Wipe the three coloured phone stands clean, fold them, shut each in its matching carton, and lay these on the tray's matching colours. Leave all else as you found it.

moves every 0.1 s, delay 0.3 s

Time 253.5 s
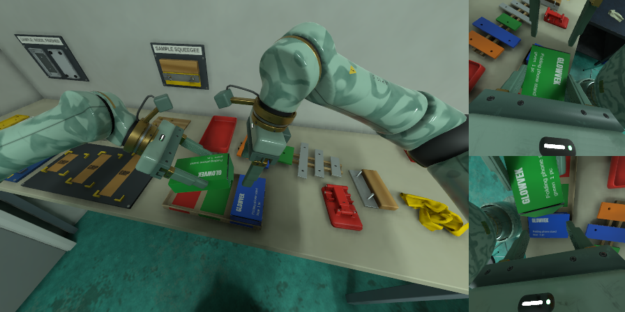C546 R507569308475597500501500600074e588542297 L485571308577563500500500400075e380552278

hold
hold
hold
hold
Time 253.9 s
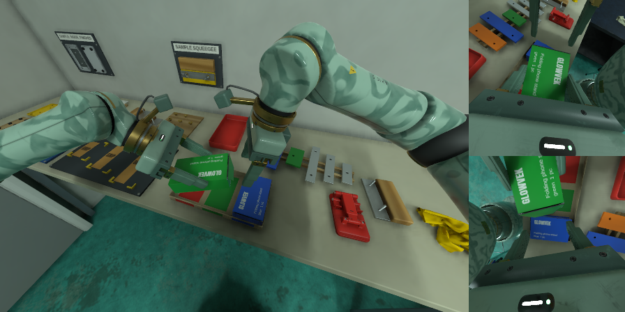C546 R507569308475597500501500600074e587542299 L485571308577564500500500400075e380552275

hold
hold
R518501498500500498500 L505499505500487502500
R538503497500500495500 L510500512500474504500
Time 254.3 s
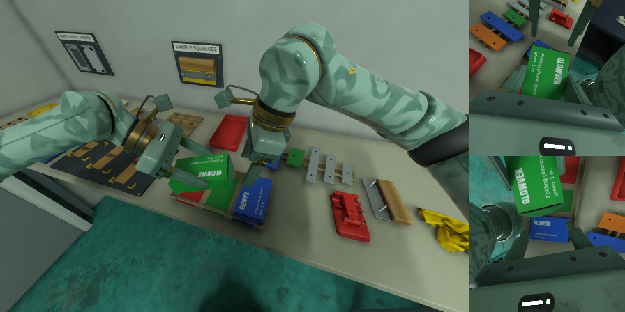C546 R507569308475597500501500600074e587542299 L485571308577563500500500400075e380552275

R553504497500500494500 L514502514499468505500
R560504497500500493500 L513504514498465505500
R563505496500500492500 L510507514498463505500
R563505496500500492500 L507511512498463504500
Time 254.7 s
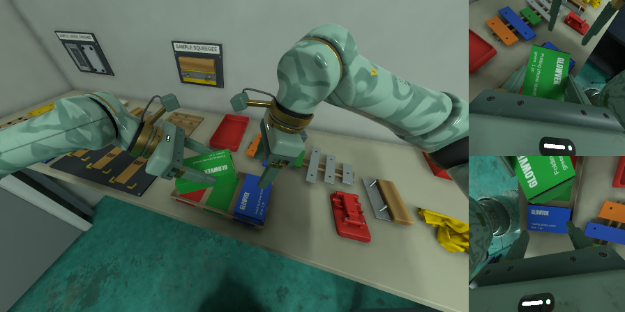C546 R515569307479598500501500600074e594541296 L487571310574566514519500402075e381550276

R564505496499500492500 L503515508497463504500
R562504496499500492500 L499517505497463503500
R554504497500500492500 L496516503497467503500
R542503497500500494500 L495514501497472502500
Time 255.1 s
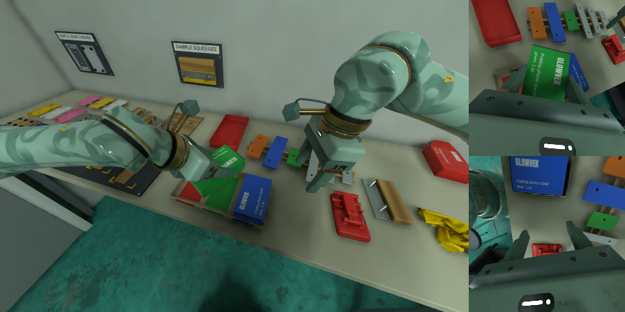C546 R544572306490600501501499600074e613539284 L492576317548573549571500430075e391545287

R523501498500500496500 L497508500498483501500
R508500499
hold
L499499499
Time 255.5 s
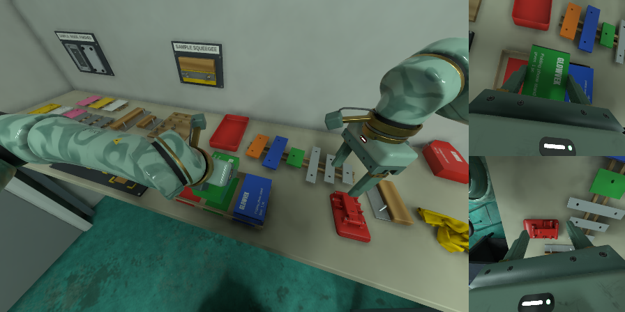C546 R565574305499600500501500600074e625536269 L490583318520577561595500468075e407539297

hold
hold
L500509496492500503500
L501518493485501505500
R500499500 L501519495487501504500
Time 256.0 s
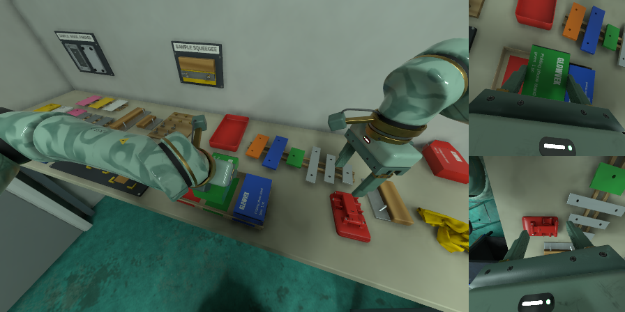C546 R566574305500600500501500600074e626536268 L490583318519577561595500470075e409538298

L500517497494501502500
L500515499
L501513501500500500500
L504507504
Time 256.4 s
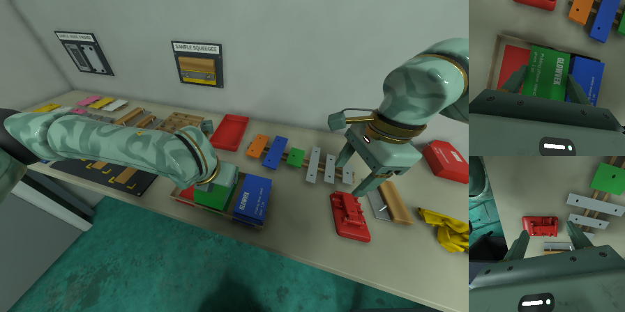C546 R566574305500600500501500600074e626536268 L491590317515587548595501469075e410540298

L505502507502500500500
L506500508
L505500508503500499500
L504502505506500497500
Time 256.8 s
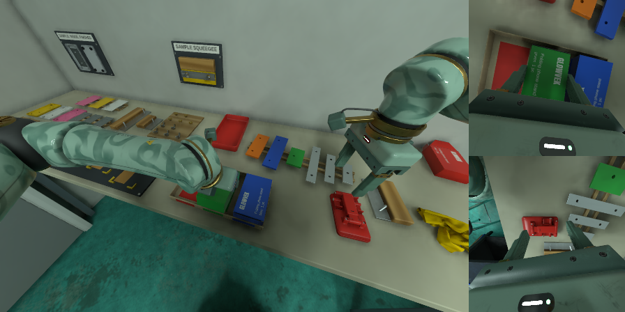C546 R566574305500600500501500600074e626536268 L492595318515587547595501469075e411544299

L501504501509500497500
L500505499509500497500
L500505499507500497500
L500503499504500499500
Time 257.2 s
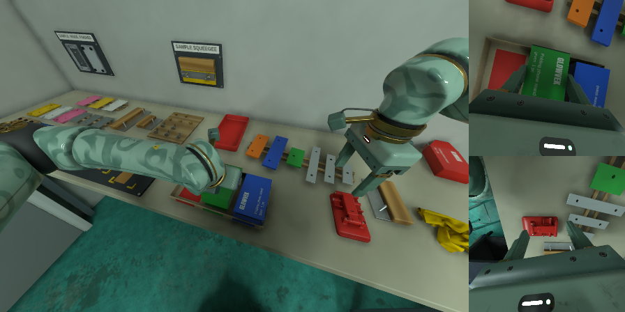C546 R566574305500600500501500600074e626536268 L494596321517583554595501469075e413546299

hold
hold
hold
hold
